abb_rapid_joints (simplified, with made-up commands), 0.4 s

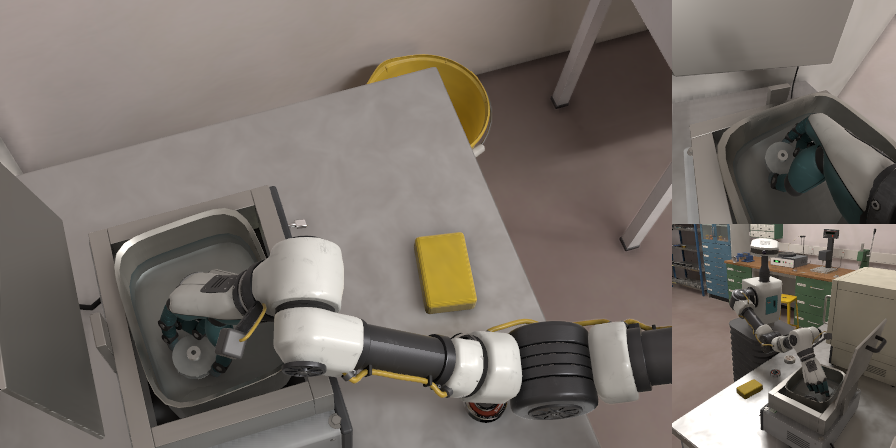R joints 65 2 63 -3 -81 41, 738 -246 133, 23 33 -92, 82 -57 0, 28, tips 15 16 125, 15 74 126, 6 44 70, -10 40 62, -21 40 56. Torso joints 306. Camera 580 120 1184, -1 -45 -89, -100 5 -1
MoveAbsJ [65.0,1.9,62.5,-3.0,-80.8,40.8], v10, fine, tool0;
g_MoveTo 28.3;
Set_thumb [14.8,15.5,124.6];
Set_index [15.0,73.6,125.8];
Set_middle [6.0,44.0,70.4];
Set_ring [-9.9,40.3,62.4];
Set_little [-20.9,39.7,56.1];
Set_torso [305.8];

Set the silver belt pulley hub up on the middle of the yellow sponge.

MoveAbsJ [72.1,2.9,62.4,-1.3,-88.1,38.5], v200, fine, tool0;
g_MoveTo 13.4;
Set_thumb [16.6,37.2,120.9];
Set_index [17.5,52.5,121.0];
Set_middle [6.1,44.0,65.5];
Set_ring [-9.8,41.2,57.7];
Set_little [-20.8,39.7,52.8];
